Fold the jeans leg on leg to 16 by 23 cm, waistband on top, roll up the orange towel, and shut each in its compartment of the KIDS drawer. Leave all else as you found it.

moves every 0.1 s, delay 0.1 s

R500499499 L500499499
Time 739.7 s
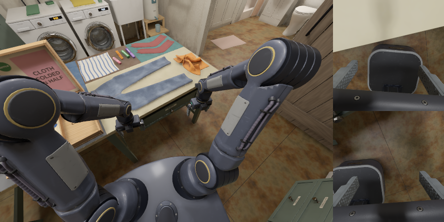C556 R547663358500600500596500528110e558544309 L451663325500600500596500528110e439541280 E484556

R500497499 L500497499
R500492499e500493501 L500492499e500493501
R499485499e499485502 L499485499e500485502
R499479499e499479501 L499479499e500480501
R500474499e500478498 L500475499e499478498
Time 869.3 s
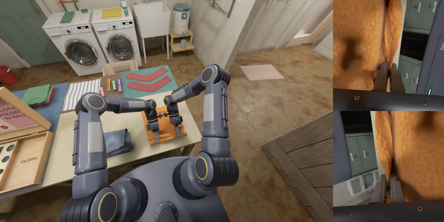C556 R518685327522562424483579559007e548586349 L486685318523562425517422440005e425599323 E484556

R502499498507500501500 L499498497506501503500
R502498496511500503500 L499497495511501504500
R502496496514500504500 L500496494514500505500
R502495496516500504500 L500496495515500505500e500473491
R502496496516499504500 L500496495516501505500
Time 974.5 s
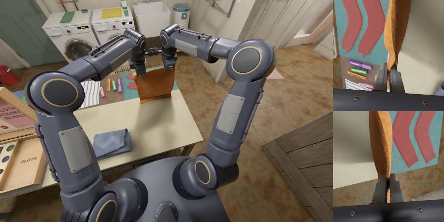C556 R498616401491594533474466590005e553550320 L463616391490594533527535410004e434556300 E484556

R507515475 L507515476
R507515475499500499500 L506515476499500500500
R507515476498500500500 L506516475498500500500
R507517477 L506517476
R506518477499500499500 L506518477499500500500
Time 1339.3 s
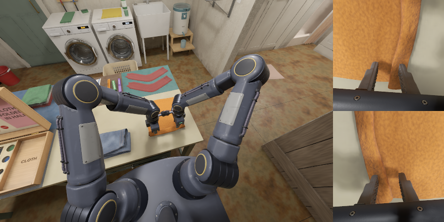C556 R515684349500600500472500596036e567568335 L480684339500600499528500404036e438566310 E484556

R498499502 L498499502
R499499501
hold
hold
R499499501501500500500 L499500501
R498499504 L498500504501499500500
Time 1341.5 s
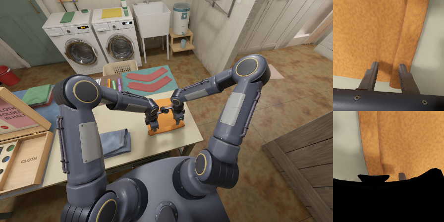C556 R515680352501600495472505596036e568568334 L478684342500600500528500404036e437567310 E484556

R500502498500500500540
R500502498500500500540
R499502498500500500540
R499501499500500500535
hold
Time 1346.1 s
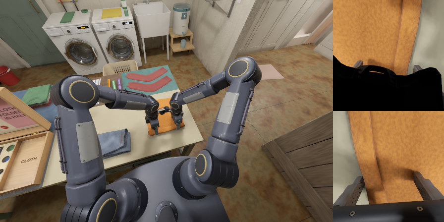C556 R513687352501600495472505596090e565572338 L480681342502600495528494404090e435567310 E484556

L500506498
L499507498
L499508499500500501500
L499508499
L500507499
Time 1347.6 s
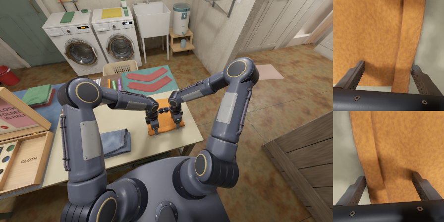C556 R513686352504599490472510596084e564574339 L480686342503600491528490404085e434572314 E484556

hold
hold
R500500501497500499493 L499500500496500499492
R499500502494500499500 L499500501493501499500
R499500501 L499501500495501499492
R500500500498500500500 L499502499
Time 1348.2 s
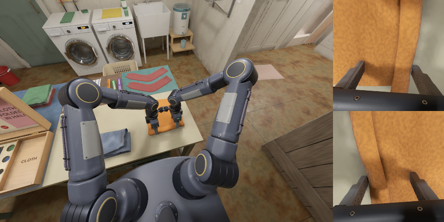C556 R513686353504599486473514595076e565575340 L480686343504599487527486405085e433574315 E484556

R500501499
hold
R500501499500500500503
hold
hold
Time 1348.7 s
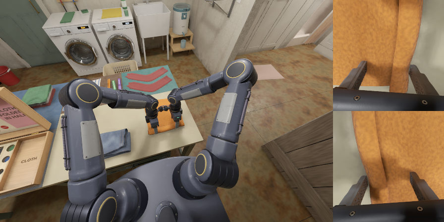C556 R513686353504599485473515595076e565576341 L479686343504599486527485405077e433574315 E484556

R500501502496500498490 L499501500495499499490
R499500504494499497490 L498501502492499498490
R499501503495499498490 L498502502494499498490
hold
L499503497498500500497
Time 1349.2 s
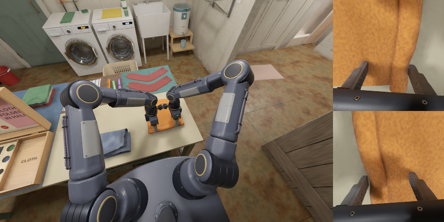C556 R513686355506598480472521594067e564578342 L479686345506598480528479406067e431577316 E484556

hold
hold
hold
hold
hold
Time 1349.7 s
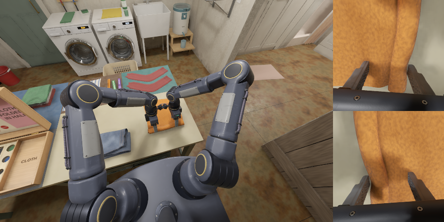C556 R513685355506598480472521594069e564578342 L479685344506598480528479406069e431577316 E484556

hold
R499501500495501499490 L499503501495500499490
R498501502492501498500 L498503503492500498500
R498502502494500499500 L498503502494500498500
hold
hold
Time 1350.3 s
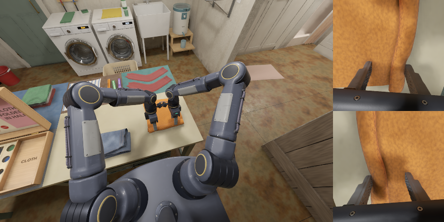C556 R512685356507596473473528592058e563581344 L479685346508596474527473408059e430580318 E484556

hold
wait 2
R500502501495500498490 L499503499495501498490
R499501503492500497500 L498502501491501497500
R499502502494500498500
R500502500497500499500
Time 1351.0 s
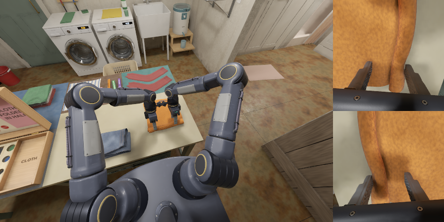C556 R512685357509594468474533591050e562583346 L479685347509595469526467409055e429583319 E484556

Re500507503
R500502499
hold
hold
hold
R499502502494500498490 L499503499492500498490
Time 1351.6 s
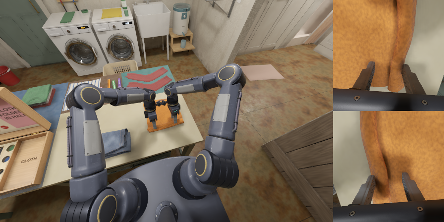C556 R512685357510593466474536590048e562584346 L478685347510594467526466410049e429584319 E484556

R498501504489500497500 L498502501487500497500
R498502503492500497500 L498503501490500497500
R500503501 L499504500
L500503497498500500500
hold
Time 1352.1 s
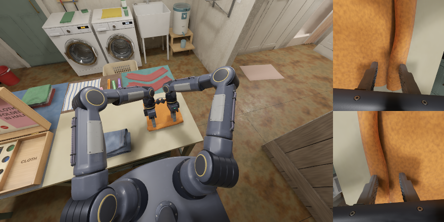C556 R511684358513589456476545586038e559589348 L478684348513589457525455414038e429590321 E484556

hold
hold
R500502500495500499490 L499503500496500499490
R500502502491499498500 L499503502493500498500
R500502502 L499504502494500498500
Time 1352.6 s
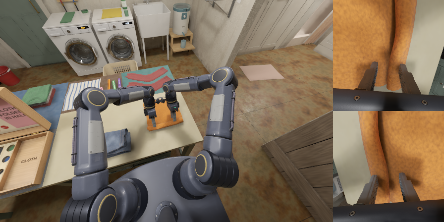C556 R511684359513588454476547585038e558590349 L478684348513588455525453415038e430591322 E484556

R500503501498500499500
L500502498499500500500
hold
R500501498
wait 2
R501501495 L500503495
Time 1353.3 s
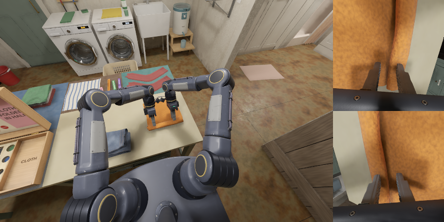C556 R511685359515585450476553582028e556592350 L478685349514586450524448418028e431594323 E484556

R502501492 L501503491
R503501488 L503503486
R504501484 L504503483
R505501482 L505503481
R506501482 L505502480
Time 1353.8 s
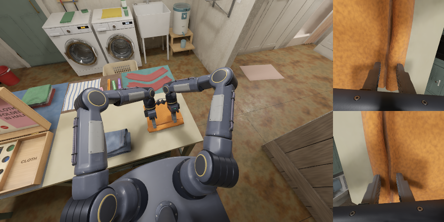C556 R513685354515585450476552582028e558590349 L479685344514586451524449418028e430592322 E484556

R505501483 L504503482e496499499
R503501487 L503503486e495501499
R502501492 L501502491
hold
R500501498
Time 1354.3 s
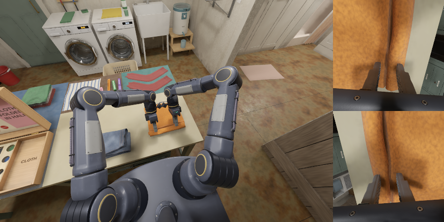C556 R514685349515585450476552582028e561588347 L481685338514586451524449418028e428589321 E484556

hold
L499502497500500500500
R500497498503500501500 L499498497502500501500
R499493499505500501500 L499494497505500502500
R499490499507500501500 L500491498506500502500
R498489500507500502500 L499489500506500501500
R499493500 L499493500504500501500
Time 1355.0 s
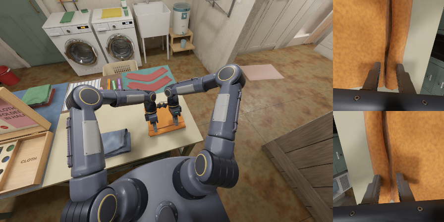C556 R514682348514588455475547585028e562584345 L481682338512589456525454415028e428585319 E484556

hold
hold
R500499499
hold
hold
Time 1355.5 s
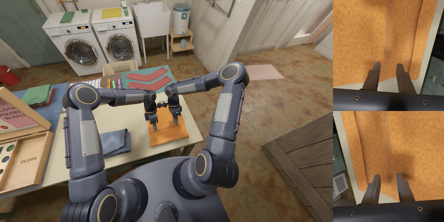C556 R514681349512590458475544586028e563581344 L481681338512590459526457413028e427582318 E484556

hold
hold
hold
hold
hold
R500499499504500501540 L500499500504500501540
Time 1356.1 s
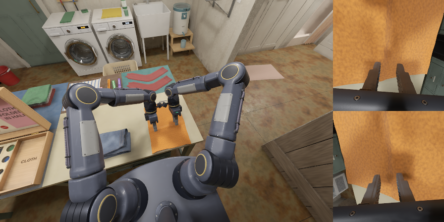C556 R514681349512590458475544586028e563581344 L481681338512590459526457413028e427582318 E484556

R499499500508500502540 L500499500508500502540
R499498500512501503540e509487491 L499498500512500503540
R500498501515501504540 L499498501514500504540
R500498501517500505540 L500497501516500504540
R499498500517500505500 L499497501516500504540
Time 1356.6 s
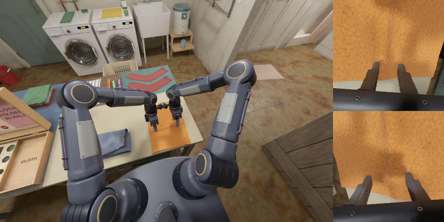C556 R514680349508596473474528592067e566576340 L481681339508596474527473408040e429575315 E484556

R499498500513500504500 L499497501513500504538
R499498500510500503500 L499498501509500503500
L499499500505500501500
hold
hold
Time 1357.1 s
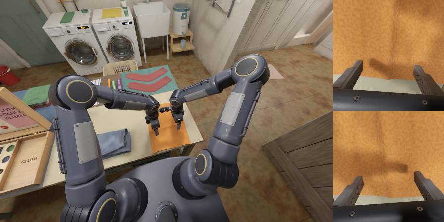C556 R514680350502600494473506596092e567568334 L480680340502600494528493404092e434567310 E484556

hold
R498498506500500500460 L498499506500500501460
R496498515500500500460 L495498515500500501460
R493498525501499500460 L492498524500500500460
R492498531 L490498530501500500461
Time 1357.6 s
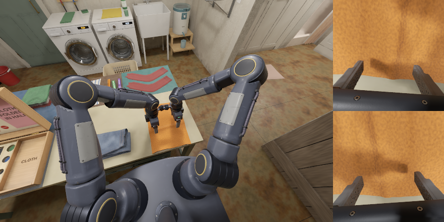C556 R513680355502600494473506596091e567569335 L479680344501600494528494404082e434568311 E484556

R491498534500500500466 L490498534
R492499534 L490499535
R492499533501500500500e494517512 L490499534
R492499532 L490499533
R492500531 L490501533
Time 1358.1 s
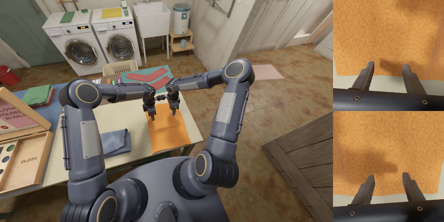C556 R509679373502600495472506596050e564576341 L474679363501600494528494404050e432575315 E484556

R492502532 L489503534
R493504531 L490504533
R493505529 L491505532
R494504523 L493504526
R496503516 L494503519
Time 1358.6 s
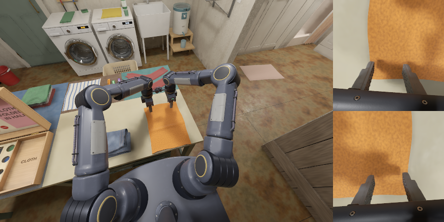C556 R505681389502600495472505596050e557585347 L469681381501600494528494404050e434587321 E484556

R498502508 L497501509
L499500502501501501500
hold
L500499499501500500500
hold
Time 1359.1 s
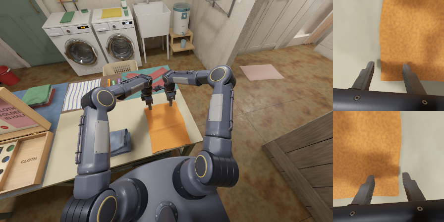C556 R504682393502600495472505596050e555588348 L468682384501600495527495404050e436591323 E484556

hold
R500500499 L500501498
R500502499 L500503497
R500505498 L501506497
R500507498 L501507497
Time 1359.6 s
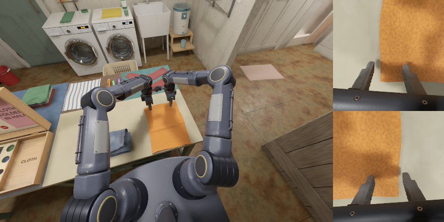C556 R504683393502600495472505596050e555588348 L468683384501600495528495404050e436591322 E484556

R500507498 L502507496
R500507497 L502507496
R500505497 L501506497
R500504498 L500504498
L500501498500499499500
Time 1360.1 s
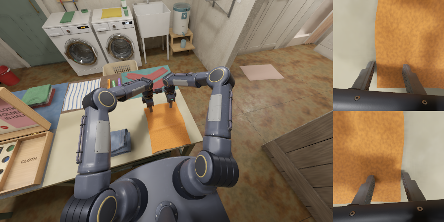C556 R504687392502600495472505596050e555590349 L469687383501600495527495404050e436593323 E484556

hold
L500499499500500500500
hold
hold
R499500499 L499500499
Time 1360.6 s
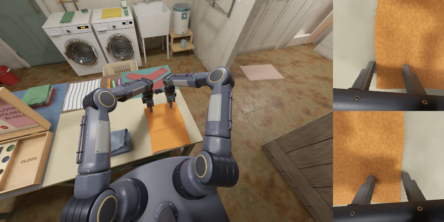C556 R504687392502600495472505596050e555590349 L469687383501600495528495404050e436593323 E484556

R499502499 L499502499
L499503498
R500502499 L500503498
R500503499 L500503498
hold
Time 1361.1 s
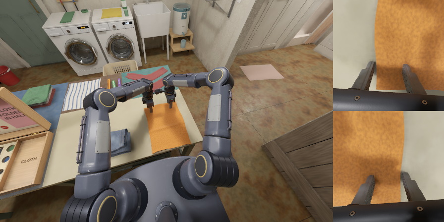C556 R504688392502600495472505596050e555591350 L469688383501600495528495404050e436594323 E484556

hold
R500502499501500501497 L499503498500500500497
R500502498501500501496
R500502498500500500508 L500503498
R500502499500500500497 L500503498500500500497
hold
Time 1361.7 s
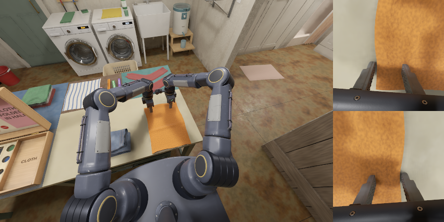C556 R504688392501600495472505596046e555591350 L469688383502600495528495404048e436594324 E484556

R500501499 L499502498500500500497
hold
R500502498 L499502499501500500497
R500502499501500500497
L499503499500500500497
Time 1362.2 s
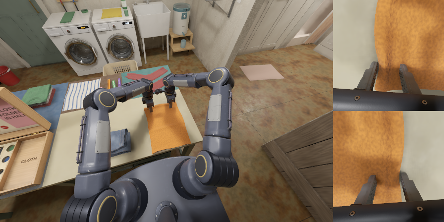C556 R504688392501600495472505596044e555591350 L469688383502600495528495404040e436594324 E484556

R500502499501500500497
L499502499501500501497
R500502500500500500497
L499503499500500500497
R500502499501500500497 L499503499500500500500
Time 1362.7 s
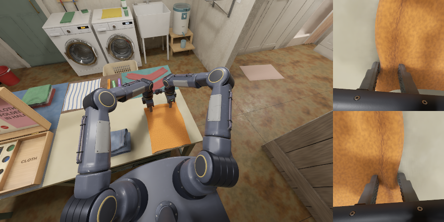C556 R504688392501600495472505596035e555591350 L469688383501600495528495404034e436593324 E484556

R500502499 L499503500501500500497
R500502499501500500497 L499502500
L499502499500500500497
R500502500500500500497
L499503499501500501497
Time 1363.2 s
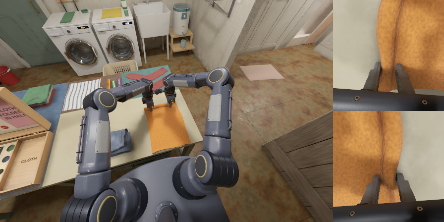C556 R504688392501600495472505596030e555590350 L469688383502600495528495404026e436594324 E484556

R500502499501500500497
R500502499501500500500 L499503499500500500497
R500502499500500500497 L499502499500500500500
L499502499500500500497
R500502499501500500497
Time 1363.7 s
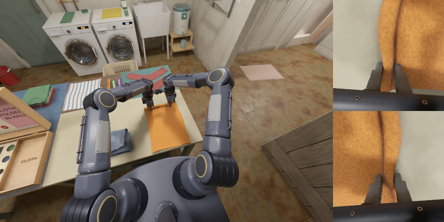C556 R504688392501600495472505596022e555591350 L469688383502600495528494404020e436594324 E484556

L499503499501500500497
R500502500500500500497
L499503499500500500497
R500503499500500500497
R500502499
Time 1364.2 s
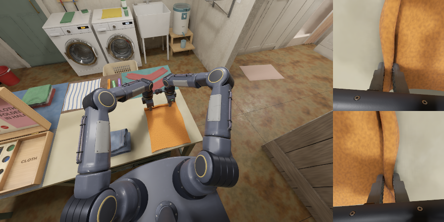C556 R504688392501600495472505596016e555591350 L469688383502600495528495404014e436594324 E484556

R500502499501500500497 L499502499
hold
R500502499500500500497
L499503499
hold
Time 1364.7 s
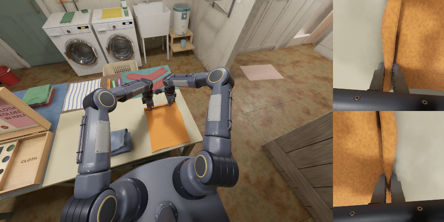C556 R504688392501600495472505596008e555590350 L469688383502600495528494404014e436594324 E484556

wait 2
L500502499
R500502498 L500503498
hold
R500502498501500500497 L500502498
hold
R500502497 L500503497
hold
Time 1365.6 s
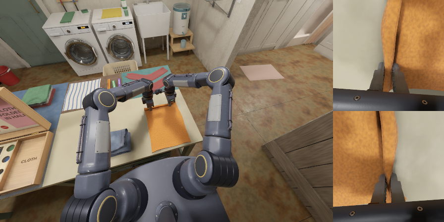C556 R504688392501600496472504596007e555590350 L469688383502600495528495404013e436593323 E484556

R501502498 L500502497500500500497
R501502498 L500502496500500500496
R501502497 L500503496500500500508
R501502497500500500508
hold
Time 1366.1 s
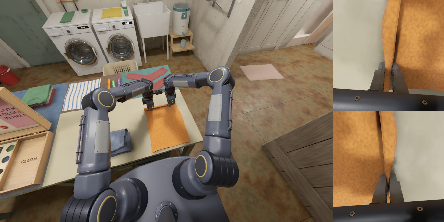C556 R504688391501600496472504596005e555590349 L469688382502600495528495404011e436593323 E484556

R501503498 L500503498500500501497
R501503497499500500508 L500502497
R501502497 L500502497500500500500
R501502497 L500503497
hold
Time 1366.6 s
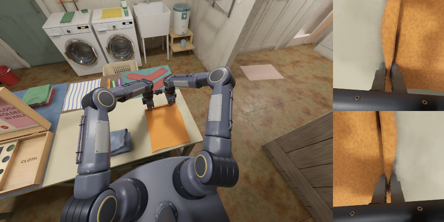C556 R504688391501600496472504596006e555590349 L469688382502600495528495404009e436592323 E484556

R501502497
L500502497
hold
L500503497
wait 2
R501502497500500499490 L500502497500500500495
L500502497500500500495
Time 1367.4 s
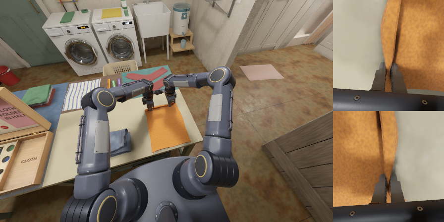C556 R505688391501600496472504596006e556589349 L470688381502600496528495404009e436592323 E484556

R501502498500500500500 L500502498500500500495
hold
R501501499
L499502498
hold
hold
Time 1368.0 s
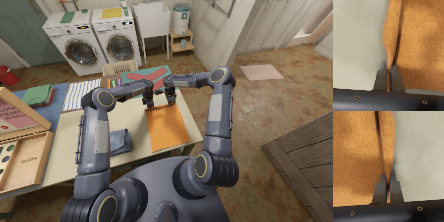C556 R505688391501600495472505596005e556589349 L470688381502600496528495404005e436592323 E484556

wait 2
R501494498501500500500 L499494497500501501500
R501485497502501500500 L500485496501501501500
R501474497503501500500 L500474496503501501500
R500465498504501500500 L499466497504502502500
R499462500504501501500 L498462499504501502500
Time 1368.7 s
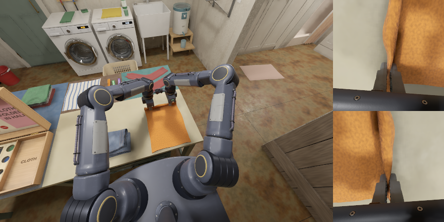C556 R505682390501600498473502596005e557584347 L470682380501600498527498404005e435587321 E484556

R498462502504500501500 L498462502504500501500
R498464504504499501500 L498464505504500501500
R497463507505499501500 L496464506505500502500
R496464509505500501500e503489492 L496464507505499501500
R496463509505500501500 L496463509505499501500
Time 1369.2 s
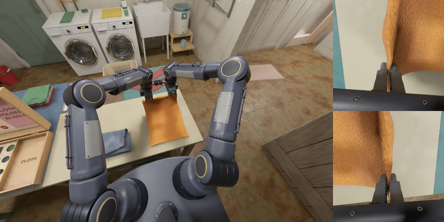C556 R504662392499600506473494596005e559573340 L469663382498600506526506404005e435575315 E484556

R496464510505499501500 L496463510505500501500
R496464511505499501500 L496465510505500502500
R495465511505500502500 L495465510505499502500
R495464511505500502500 L496464510505499502500
R495464511505500501500 L496464511505500501500
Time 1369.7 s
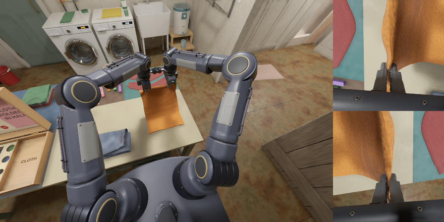C556 R502643398496599515473485595005e559567336 L467643388495599514527515405005e436568311 E484556

R495464511506500501500 L495464511506500501500
R494465511506500502500 L495466511506500502500
R495464512506500502500 L495465512507500502500
R495464513507499502500 L495464514507500502500
R494465514507500502500 L494465514506500502500
